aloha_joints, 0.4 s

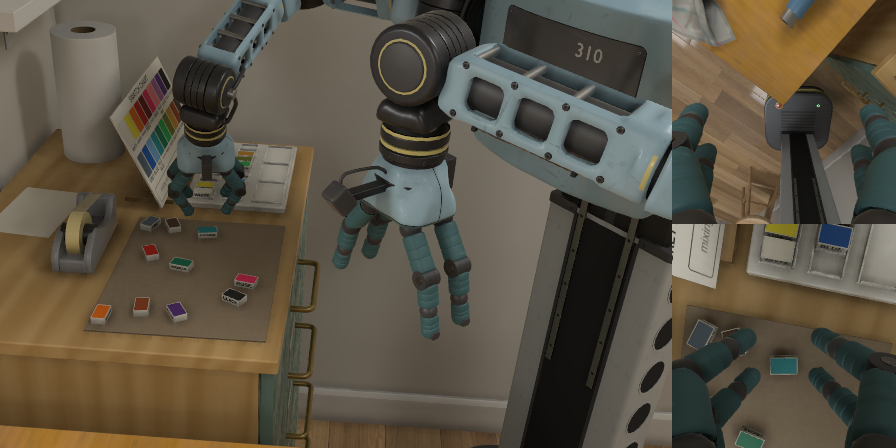R joints 98 82 -117 115 -106 88 63, 360 -427 858, -14 -28 -95, -89 45 0, 41, tips 19 -29 131, 19 29 131, -19 29 131, -19 -28 131. L joints 96 35 -84 106 -82 98 -18, 432 93 1027, 0 0 -100, 0 -100 0, 112, tips 19 66 131, 19 -66 131, -19 -66 131, -19 66 131. Torso joints 684. Base. Camera 872 551 1446, -54 -68 -49, -80 59 6
[1.682, 0.611, -1.463, 1.853, -1.436, 1.710, -0.315, 1.00, 0.019, 0.066, 0.131, 0.019, -0.066, 0.131, -0.019, -0.066, 0.131, -0.019, 0.066, 0.131, 1.706, 1.427, -2.049, 2.010, -1.855, 1.530, 1.094, 0.37, 0.019, -0.029, 0.131, 0.019, 0.029, 0.131, -0.019, 0.029, 0.131, -0.019, -0.028, 0.131, 0.684, 0.000, 0.000, 0.000]

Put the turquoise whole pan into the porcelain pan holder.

[1.682, 0.611, -1.463, 1.852, -1.435, 1.710, -0.316, 1.00, 0.019, 0.066, 0.131, 0.019, -0.066, 0.131, -0.019, -0.066, 0.131, -0.019, 0.066, 0.131, 1.694, 1.418, -2.053, 2.005, -1.864, 1.509, 1.098, 0.37, 0.019, -0.029, 0.131, 0.019, 0.029, 0.131, -0.019, 0.029, 0.131, -0.019, -0.028, 0.131, 0.684, 0.000, 0.000, 0.000]
